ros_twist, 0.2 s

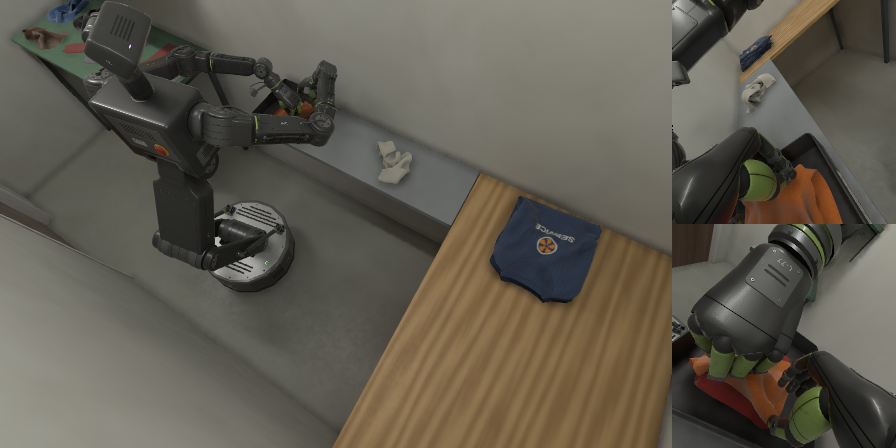R 522 -245 89, 0 0 -100, 24 97 0, 37, tips 15 21 125, 21 73 126, 4 73 125, -13 73 122, -27 75 109. L 417 -214 90, 1 -1 -100, 14 99 -1, 0, tips 13 -48 123, 22 -48 125, 1 -52 126, -13 -47 122, -28 -49 110. Base. Camera -444 -830 1170, 38 20 -90, 38 -92 -4

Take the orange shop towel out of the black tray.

right_twist: {linear: {x: 0.002, y: 0.007, z: 0.035}, angular: {x: 0.00, y: 0.00, z: 0.00}}
right_gripper: {position: 0.038}
right_thumb: {thumb_x: 0.000, thumb_y: 0.000, thumb_z: 0.000}
right_index: {index_x: 0.000, index_y: 0.000, index_z: 0.000}
right_middle: {middle_x: 0.000, middle_y: 0.000, middle_z: 0.000}
right_ring: {ring_x: 0.000, ring_y: 0.000, ring_z: 0.000}
right_little: {little_x: 0.000, little_y: 0.000, little_z: 0.000}
left_twist: {linear: {x: -0.004, y: 0.017, z: 0.037}, angular: {x: 0.03, y: -0.03, z: -0.02}}
left_gripper: {position: 0.000}
left_thumb: {thumb_x: 0.000, thumb_y: 0.000, thumb_z: 0.000}
left_index: {index_x: 0.000, index_y: 0.000, index_z: 0.000}
left_middle: {middle_x: 0.000, middle_y: 0.000, middle_z: 0.000}
left_ring: {ring_x: 0.000, ring_y: 0.000, ring_z: 0.000}
left_little: {little_x: 0.000, little_y: 0.000, little_z: 0.000}
cmd_vel: {linear: {x: 0.000, y: 0.000}, angular: {z: 0.00}}
